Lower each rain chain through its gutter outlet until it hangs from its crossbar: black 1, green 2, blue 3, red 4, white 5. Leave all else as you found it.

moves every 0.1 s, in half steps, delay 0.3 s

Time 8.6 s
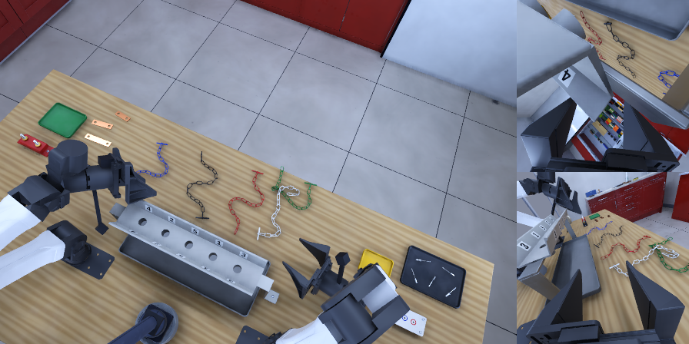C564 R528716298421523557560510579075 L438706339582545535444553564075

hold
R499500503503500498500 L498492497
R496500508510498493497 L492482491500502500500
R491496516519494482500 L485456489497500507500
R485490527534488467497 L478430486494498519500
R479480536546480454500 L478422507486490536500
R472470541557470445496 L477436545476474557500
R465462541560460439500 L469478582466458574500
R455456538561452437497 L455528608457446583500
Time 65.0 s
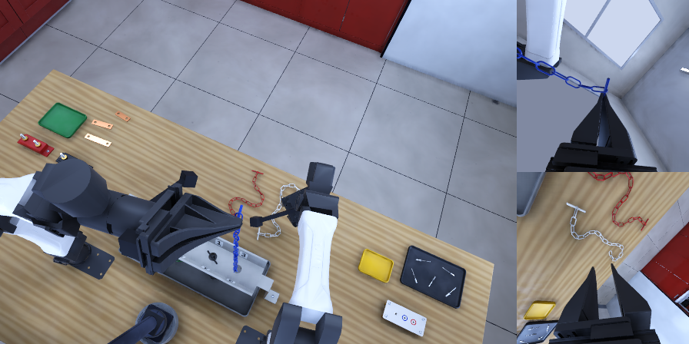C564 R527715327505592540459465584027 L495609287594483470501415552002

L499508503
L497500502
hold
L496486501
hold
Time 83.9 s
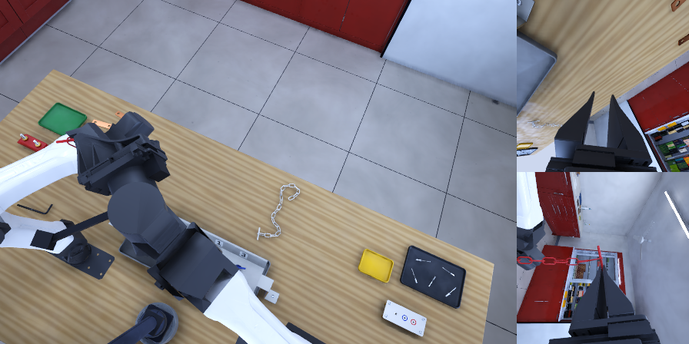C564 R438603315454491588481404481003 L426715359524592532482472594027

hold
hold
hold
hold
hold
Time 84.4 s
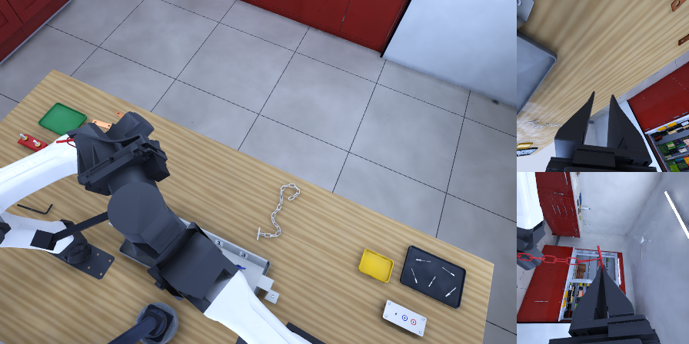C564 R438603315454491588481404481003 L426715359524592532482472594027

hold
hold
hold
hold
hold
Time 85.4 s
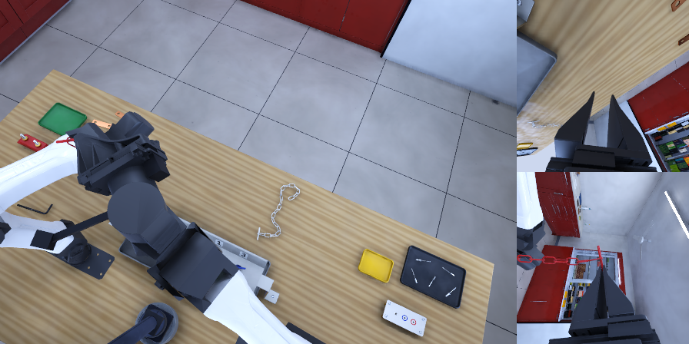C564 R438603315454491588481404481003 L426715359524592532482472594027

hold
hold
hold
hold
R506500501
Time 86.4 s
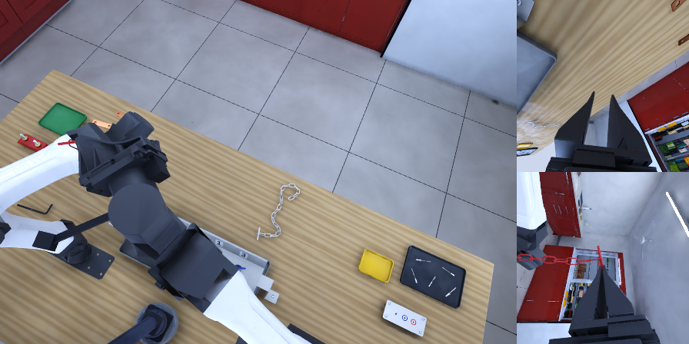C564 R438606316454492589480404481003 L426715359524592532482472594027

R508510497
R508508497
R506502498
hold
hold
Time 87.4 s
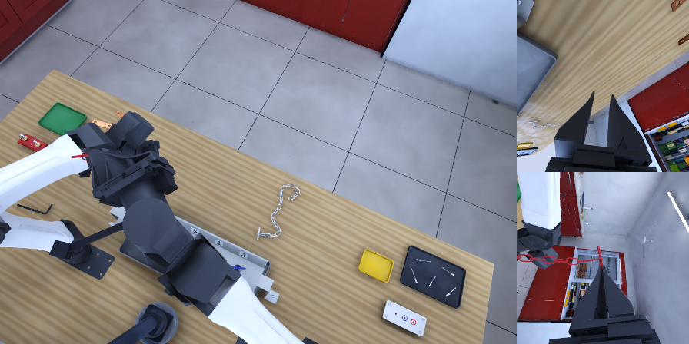C564 R439613315455492589480404481003 L426715359524592532482472594027

R506502501
R506516501
R506536501
R506548498
R506560498
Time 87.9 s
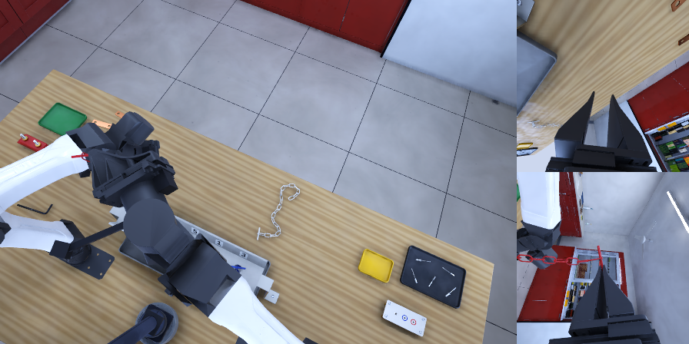C564 R440614315455492589480404481003 L426715359524592532482472594027

R507568500505502507500
R502584503493500507500
R498596508480500506500
R496610515463500506500
R494626519450500505500
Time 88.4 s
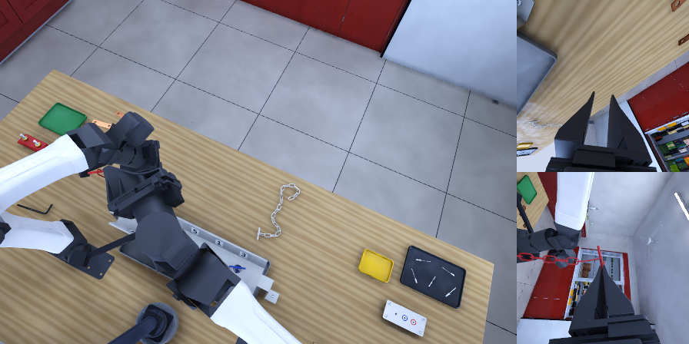C564 R440629315455495589477404483003 L426715359524592532482472594027

R492648520438502501500
R488672518429502495500
R486680515424504491500
R485682510422504488500
R487670506426506487500
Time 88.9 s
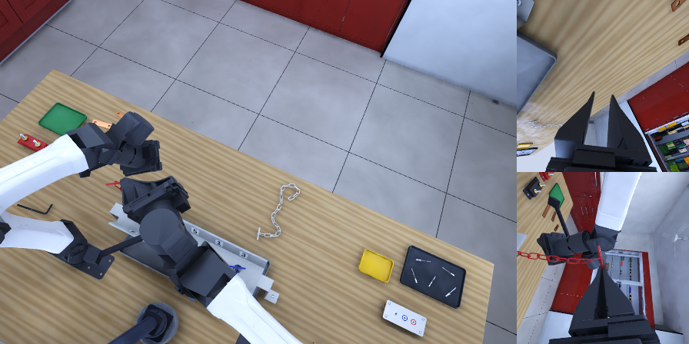C564 R439653319457518588477403508003 L426715359524592532482472594027

R492650503433506490500
R494624499446506491500
R495598496458506495500
R494568495469504497500
R497542495
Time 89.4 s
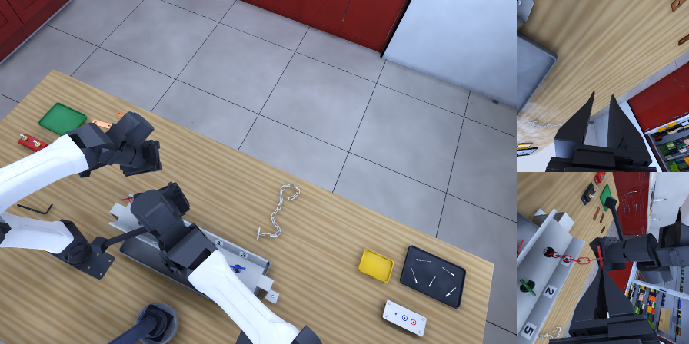C564 R437682323463554575471416546003 L426715359524592532482472594027

hold
hold
hold
hold
hold
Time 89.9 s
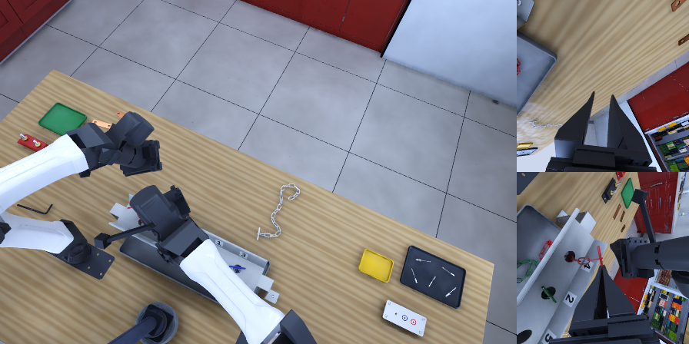C564 R436690323465563569470423556003 L426715359524592532482472594027

hold
hold
R499504498
hold
hold
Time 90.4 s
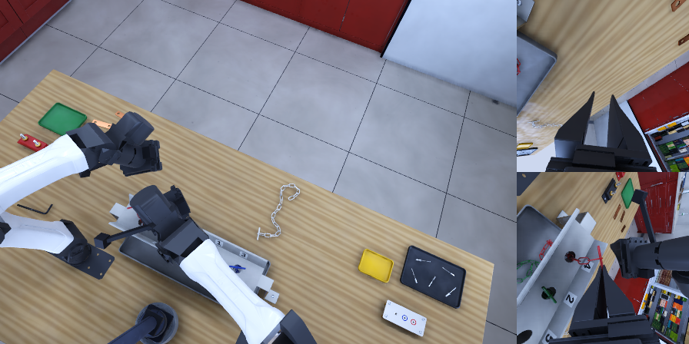C564 R436690323465564569470423556003 L426715359524592532482472594027

hold
hold
hold
hold
hold
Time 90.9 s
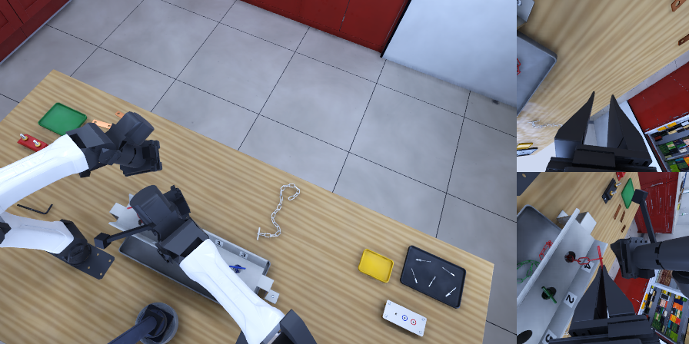C564 R436690323465564569470423556003 L426715359524592532482472594027

R493510500499502503500
R489516502502502506500
R488522501503504508500
R492516503
R494508502506504508500
R498500501
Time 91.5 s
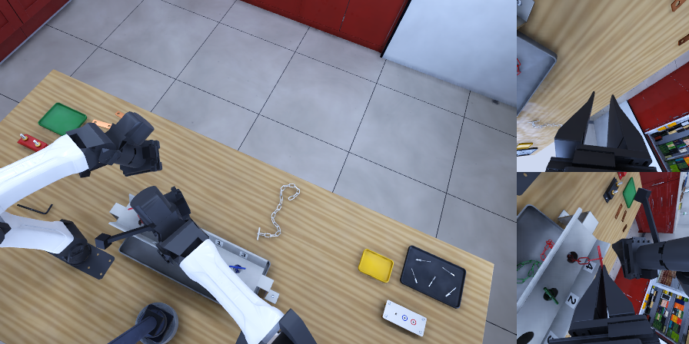C564 R436692322465564568470423557003 L426715359524592532482472594027

hold
hold
hold
hold
R501500502
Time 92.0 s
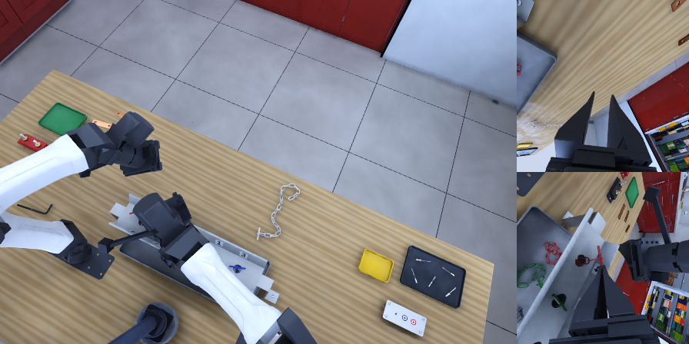C564 R435696321464563569471423557003 L426715359524592532482472594027

R504508499502502503514
R505514497
R505512497 L505498504
L509488503500504500500
R500494500 L517472503498508501500
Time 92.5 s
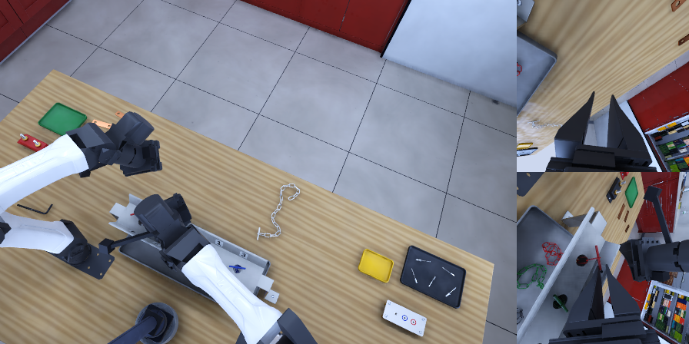C564 R436698320464563569472423557017 L426715359524592532482472594027

R503484493 L536446500497522502500
R511472485 L556426491493540505500
R534452475502500499500 L583428480493562507500
R563438469500502493511 L604442468494582509500
R603438466495502482500 L618470453497596509500
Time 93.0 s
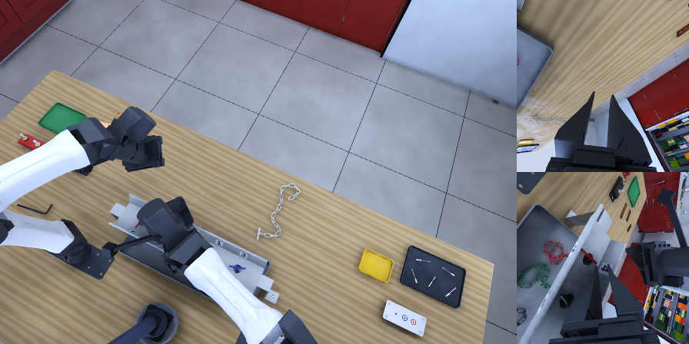C564 R436698319464563569472422556017 L430710361527591532485471594027

R636450465489504473500 L631490447499604506500
R661476463484506465500 L645502440501606502500
R673500455477506463500 L660504440503604498500
R681516449473508460500 L670498440503596498500
R684524447470508463500 L671490442503586498500
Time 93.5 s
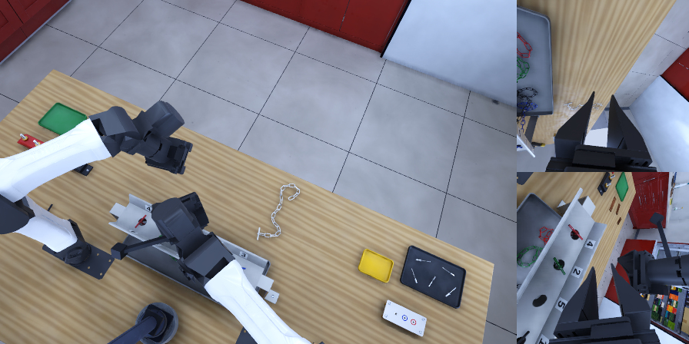C564 R450684317467560573474420554028 L452700356537592517531471591027

R682528441469512465500 L662490436500578500500
R682532437467514469500 L647498424499572503500
R681534432466518475500 L631520411499574503500
R680534433467522479500 L614546401500580500500
R673536438467524484500 L598578399501586494500
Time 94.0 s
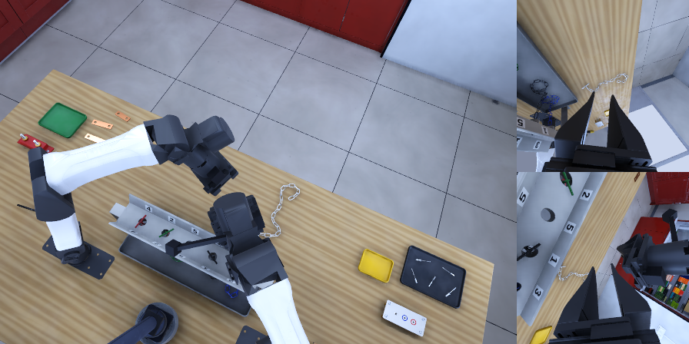C564 R484682313489572569468432566028 L485698346544590498571466561027

R665538441468526488500 L588604401504590488500
R657542446469528494500 L579622410502588484500
R652544450472530498500 L573628419500584483500
R647548453474530501500 L562620431498572487500
R642552456478528503500 L544606441497558492500
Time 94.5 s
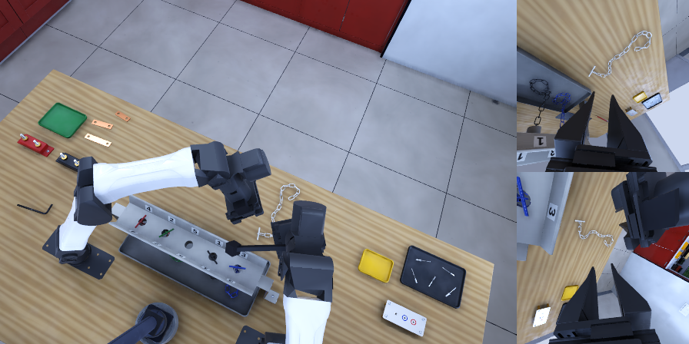C564 R524688304515583554482449584028 L504713327536590477593468519027

R631554462481524504500 L528586452496544498500
R616552467485518506500 L513566459497532502500
R595540479491512504500 L507546471498522504500
R574528488497508502500 L504528481498514504500
R551516497500504500500
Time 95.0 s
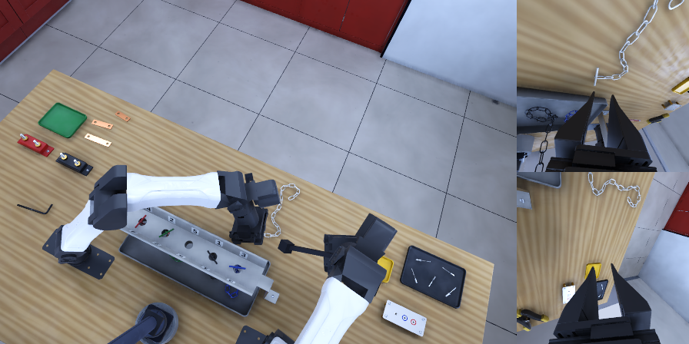C564 R550697297524590536503462592028 L510732317527590465594467490027

R531506503 L500508493
R516500506503500498500
hold
hold
hold
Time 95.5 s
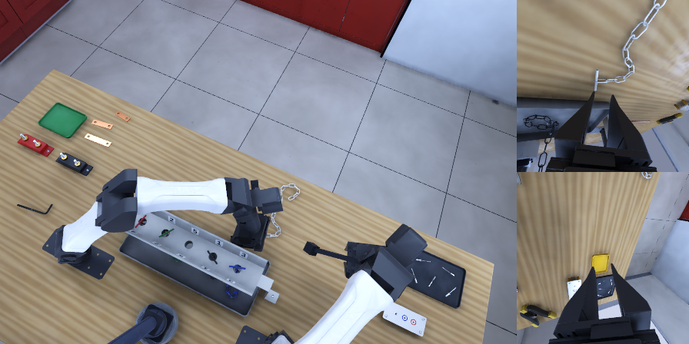C564 R562702293525592530511466594028 L511736315524590463594469484027

L499512484499502498500
L499520477
L499528474
L506526481
L509526489
L510524493501498494488
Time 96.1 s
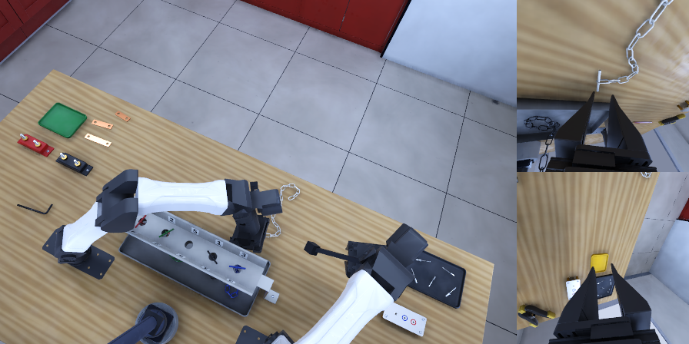C564 R562702294525592531511466593028 L510739313522590463594470483027

L509520499
L512518499501498494481
hold
hold
hold
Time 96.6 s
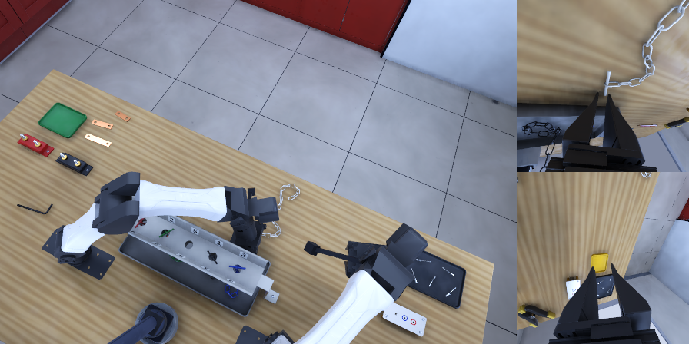C564 R562702294525592531511466593028 L509743311521590463594471483015

L525506498500502490515
L525502498500502490527
L516496499
L498492501
L497478502
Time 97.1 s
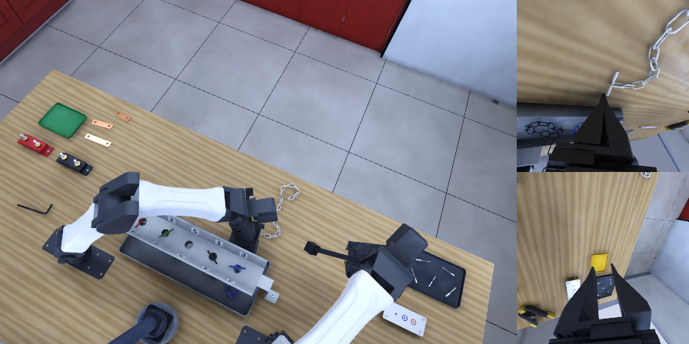C564 R562702294525592531511466593028 L508743311521591463594471483006

L497466502
L495466503499500503500
L492470503
hold
hold
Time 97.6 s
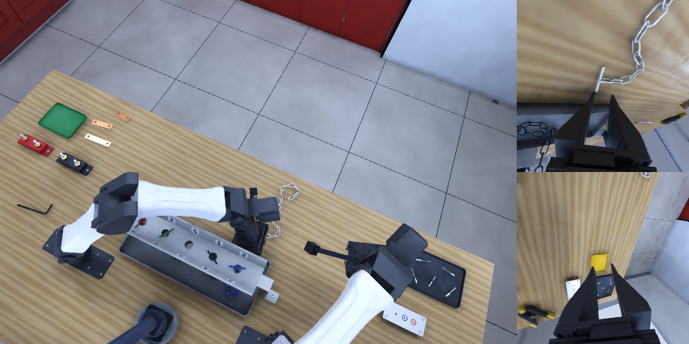C564 R562702294525592531511466593028 L511740311525590463593467483027

hold
hold
L489500505498504501493
L483506511497506502490
L483514514497508502500
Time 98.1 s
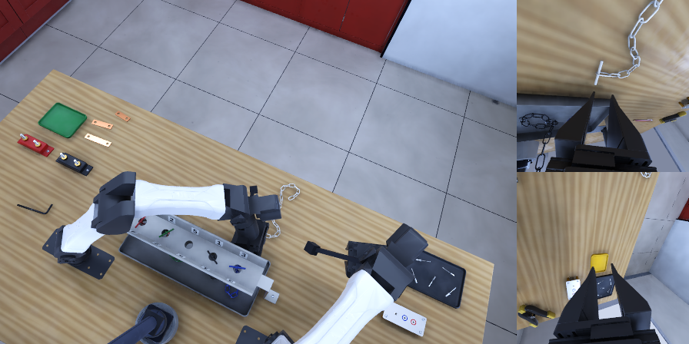C564 R562702294525592531511466593028 L510737311524590463593468483027

L487516513497510502500
L497514507497508499500
L502512503
hold
L503506498499504498500
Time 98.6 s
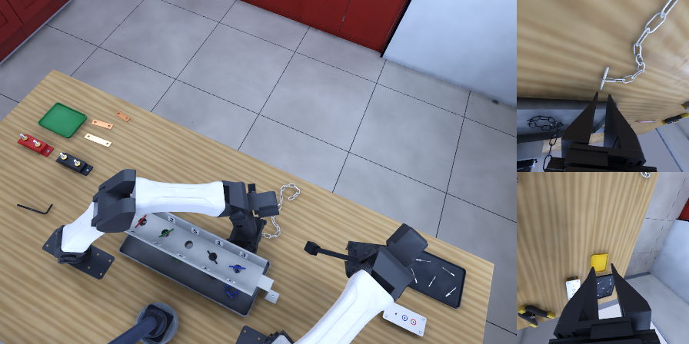C564 R562702294525592531511466593028 L508739314522590462594469482017

hold
hold
L505506504
L508510509498500497497
L508516512
L508516509
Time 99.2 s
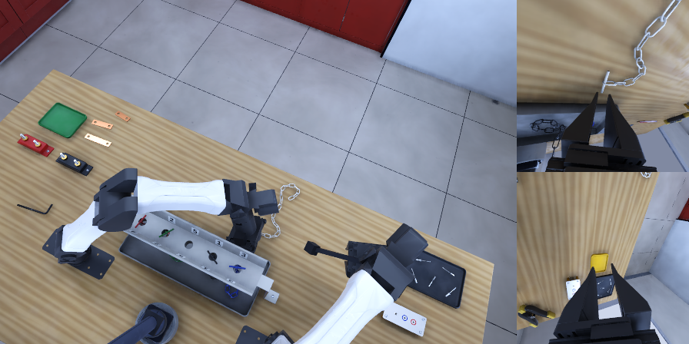C564 R562702294525592531511466593028 L508740314522590462593469480017

L507516503
L506514498
hold
L506508498
hold
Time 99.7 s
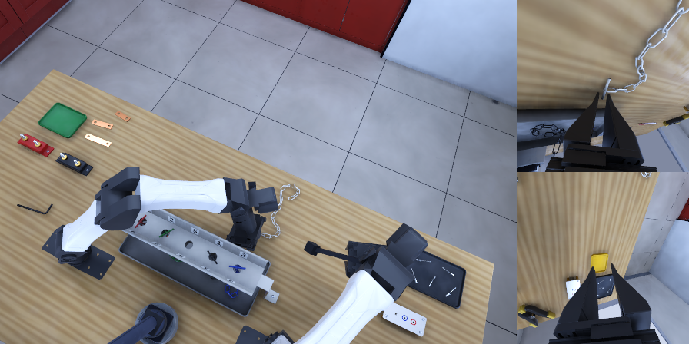C564 R562702294525592531511466593028 L509742316522590461593469481014

hold
L505504497499502498486
hold
hold
hold
hold
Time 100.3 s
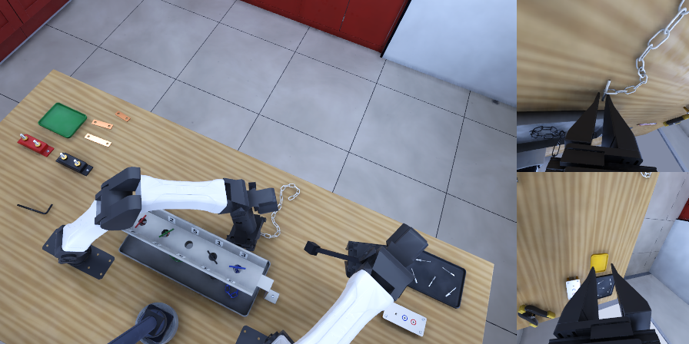C564 R562702294525592531511466593028 L509743316522589461593469481002

hold
L506496501
L507484503501498497500
L510460508499496496500
L507436514499492496500
L508404519498484494500
L505380521497476495500
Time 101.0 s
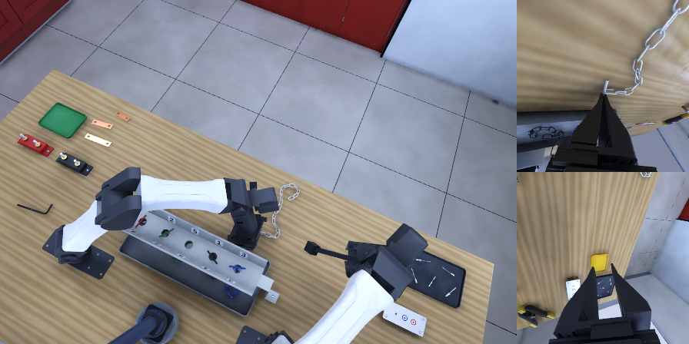C564 R562702294525592531511466593028 L510741316524589461593467481002

L501372516495464496500
L496374512493454500500
L493382507487440502500
L493392505482428505500
L494402499475418505500
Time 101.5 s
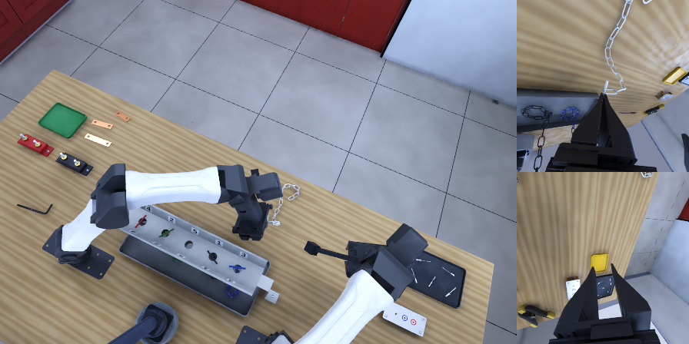C564 R562702294525592531511466593028 L514723319534587464591460490002

L498408494469412504500
L496414491465408502500
L494416487460408498500
L490416482456410496500
L495408479453412491500
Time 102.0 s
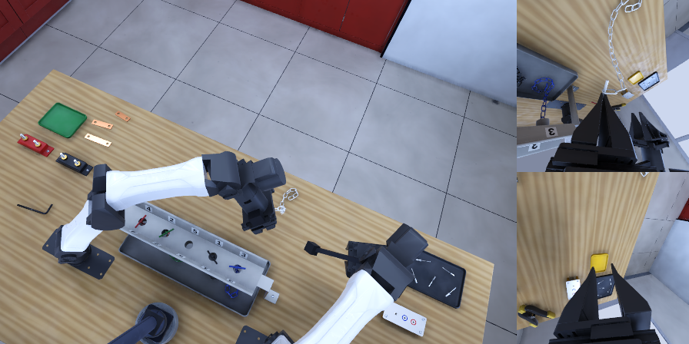C564 R562702294525592531511466593028 L516702320550582471586458529002

L501402477449414486500
L506400477444416482500
L507400478440418480500
L508398480438420480500
L504392485434424475500
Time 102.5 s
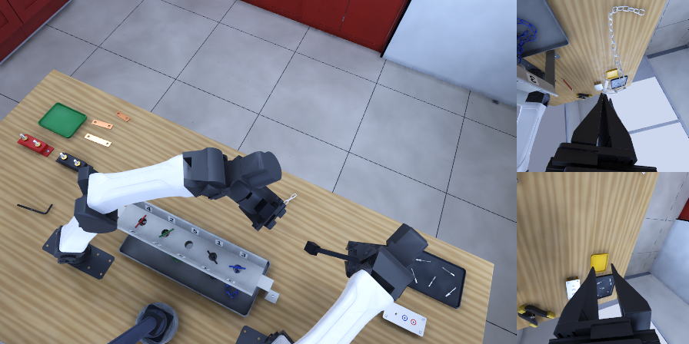C564 R562702294525592531511466593028 L515686315566573480556470577002

L498382487430428472500
L487372487428432469500
L483360485425436464500
L474350484423442461500
L468340485422446456500
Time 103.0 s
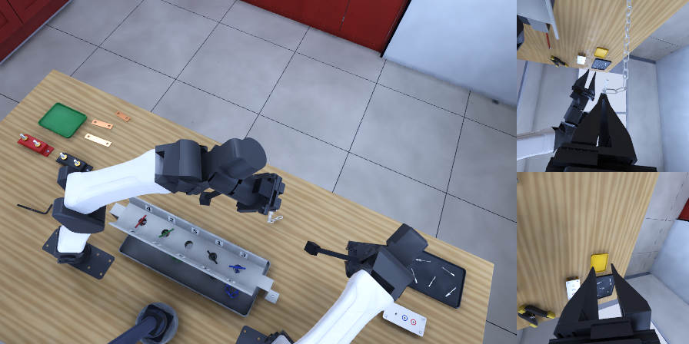C564 R562702294525592531511466593028 L514670313579559487520494598002

L461330485420452453500
L452322489417456450500
L442320496415462449500
L430320500413468448500
L421330498410474450500
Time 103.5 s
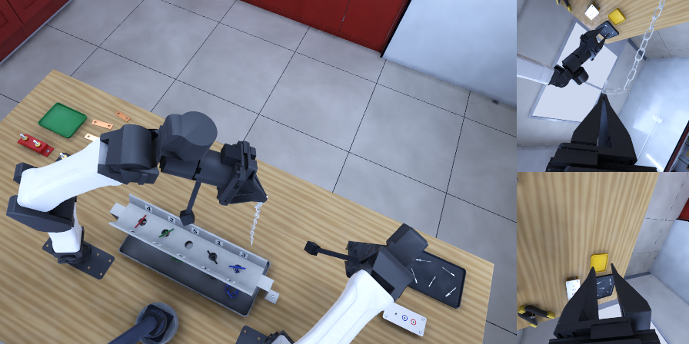C564 R562702294525592531511466593028 L506644310593536494493534594002

L411344490411480454500
L407366484414488462500
L403390479416492470500
L408420478426496480500
L414450476437500490500
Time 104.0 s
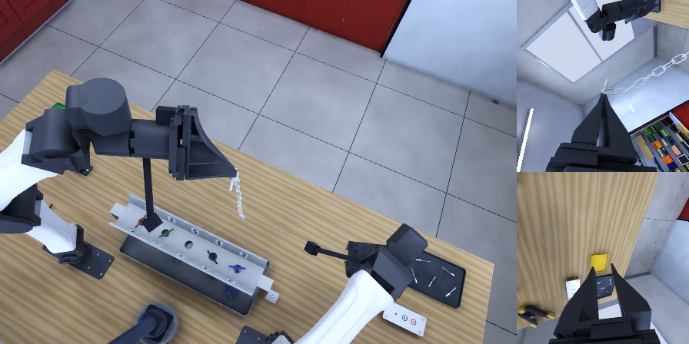C564 R562702294525592531511466593028 L491617310600509501493575566002

L421470476452504497500
L428488476462506501500
L435498476
L443504476483508507500
L455506480
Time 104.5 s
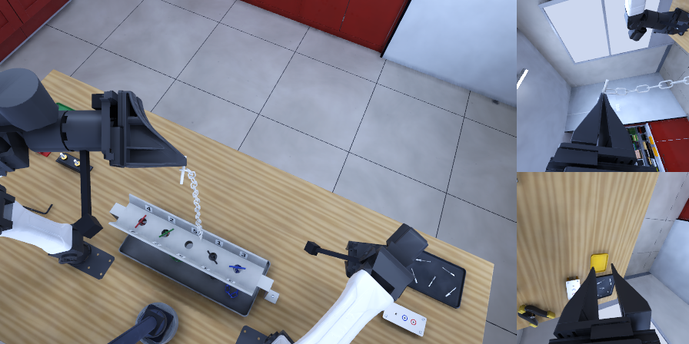C564 R562702294525592531511466593028 L474603307600498503501594535002

L467506484493506505500
L477506487
hold
L494506495
hold
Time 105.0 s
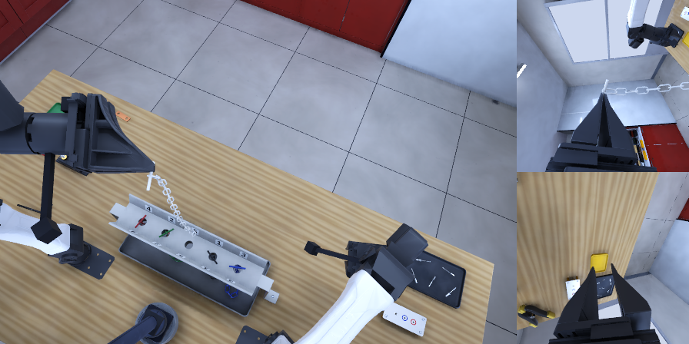C564 R562702294525592531511466593028 L465603304600499500501596528002

L498504497497502502500
hold
hold
hold
hold
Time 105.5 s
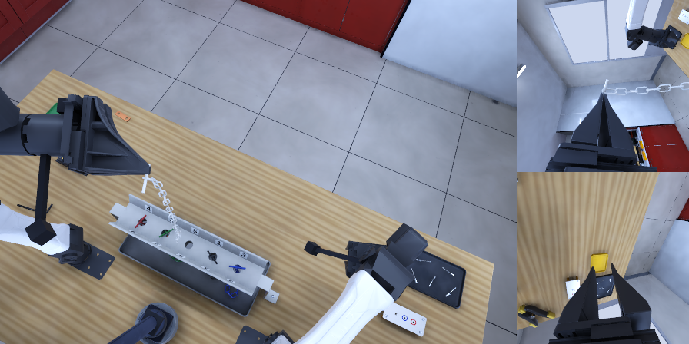C564 R562702294525592531511466593028 L464603303600499500501596527002

L499502498
hold
hold
hold
hold
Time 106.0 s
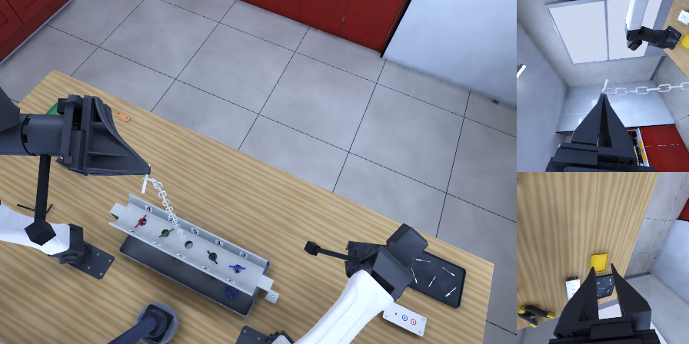C564 R562702294525592531511466593028 L464603303600499500501596527002

hold
hold
hold
hold
hold
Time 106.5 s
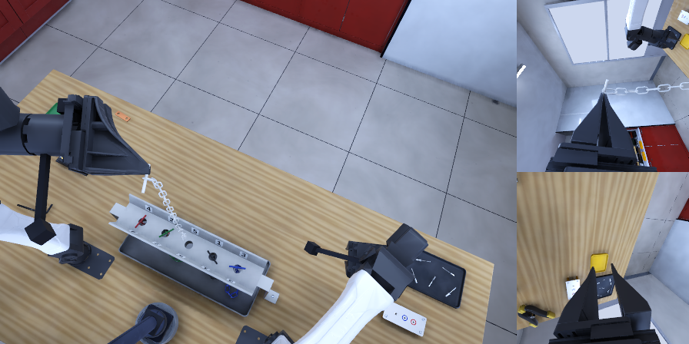C564 R562702294525592531511466593028 L464603303600499499501596527002

hold
hold
hold
L500514500
L501526502497500502500
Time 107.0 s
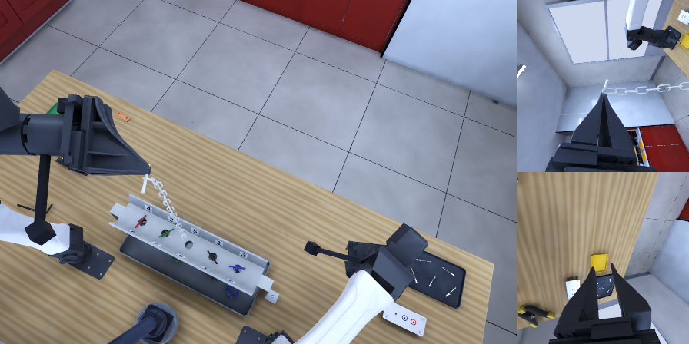C564 R562702294525592531511466593028 L464603303600499499501596527002

L502534503
L501530502
L501526502500500493500
L503524501
L503522501
L503518501
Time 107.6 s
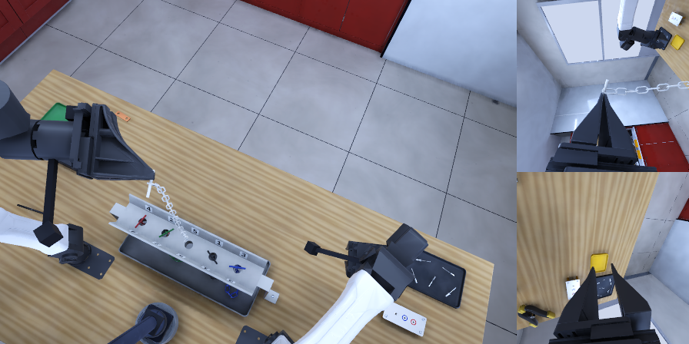C564 R562702294525592531511466593028 L464610304600504500496597525002

L500508500
hold
hold
hold
hold
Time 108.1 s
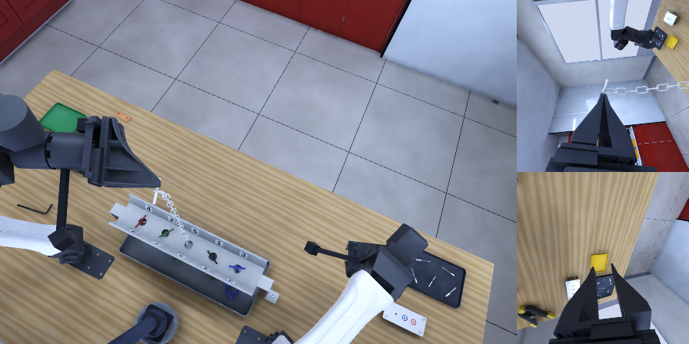C564 R562702294525592531511466593028 L465618304600504501496597525002

hold
hold
hold
hold
hold
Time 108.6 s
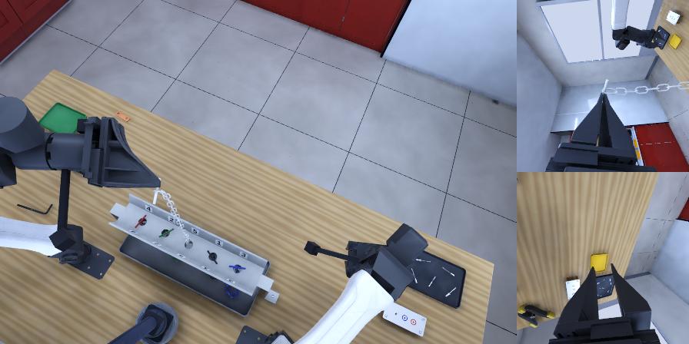C564 R562702294525592531511466593028 L465617304600502501498597526002

L499504498
L498520497
L498538497
L497548495
L499560496
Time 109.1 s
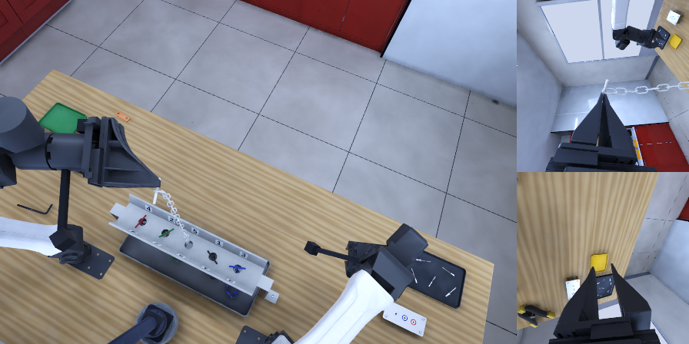C564 R562702294525592531511466593028 L465617304600502501498597526002

L501572494501500494500
L504590495499498503500
L509604496499496513500
L513616498498494526500
L517628500498492536500
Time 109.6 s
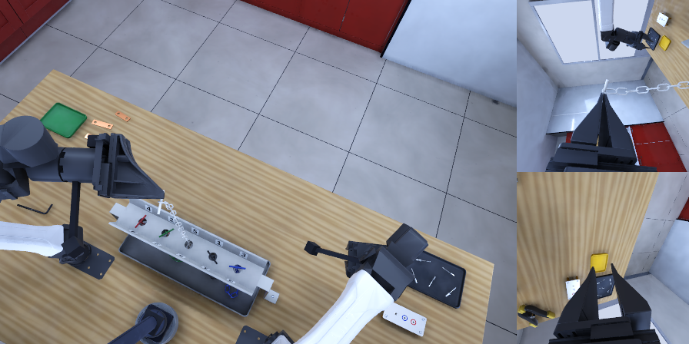C564 R562702294525592531511466593028 L464631304600505500496597525002

L517640503497490546500
L513656505497488556500
L513666505498486562500
L515666504498484564500
L511656505499484559500
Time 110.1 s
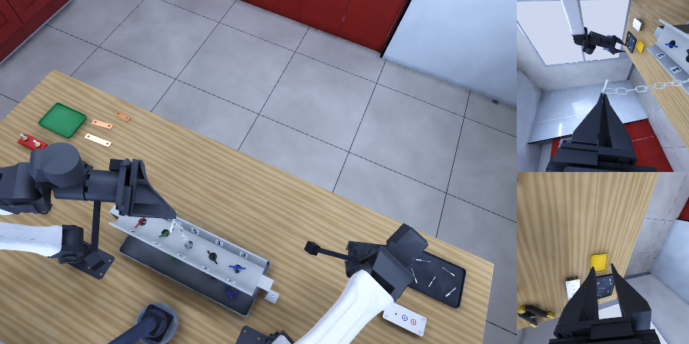C564 R562702294525592531510466593028 L466652302598520500481595524002

L507638507500484553500
L500612507499486542500
L498586508500488532500
L497558507500490522500
L498538504
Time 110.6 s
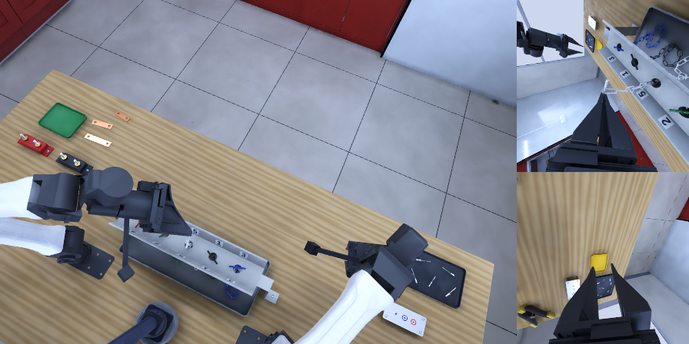C564 R562702294525592531510466593028 L470680301585552505448583521002

hold
L498512504
hold
hold
hold
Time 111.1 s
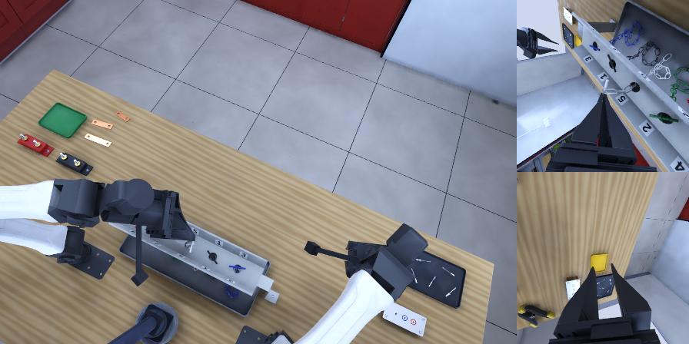C564 R562702294525592531510466593028 L470691301577563509437575519002

hold
hold
hold
hold
hold
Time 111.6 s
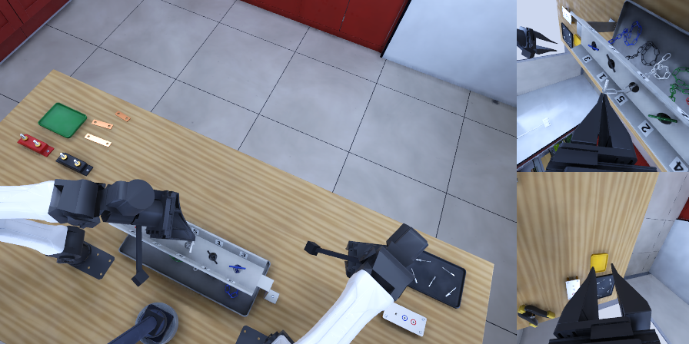C564 R562702294525592531510466593028 L470691302577563509436575519002

hold
hold
hold
hold
L501510502500498500500
